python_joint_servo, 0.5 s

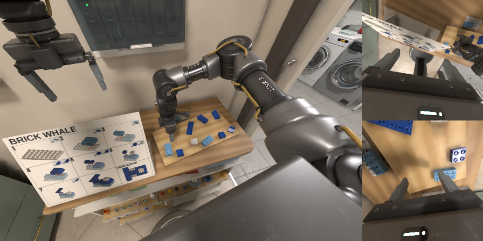R joints 98 18 -111 102 -70 3 90, 505 -139 72, 1 0 -100, -99 12 -1, 77. L joints 156 -1 -146 96 -27 61 -172, 497 101 402, 0 0 -100, 0 -100 0, 110. Torso joints 744. Head -24 48. Camera 122 -32 599, 61 -27 -74, -41 -91 0
right.servo_j([1.717, 0.320, -1.934, 1.787, -1.229, 0.060, 1.576])
right.gripper.move(0.077)
left.servo_j([2.715, -0.009, -2.556, 1.670, -0.468, 1.058, -3.010])
left.gripper.move(0.110)
torso.move(0.744)
head.move(-0.419, 0.834)

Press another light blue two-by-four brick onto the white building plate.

right.servo_j([1.725, 0.251, -1.952, 1.980, -1.192, 0.001, 1.888])
left.servo_j([2.714, -0.011, -2.556, 1.667, -0.468, 1.060, -3.010])
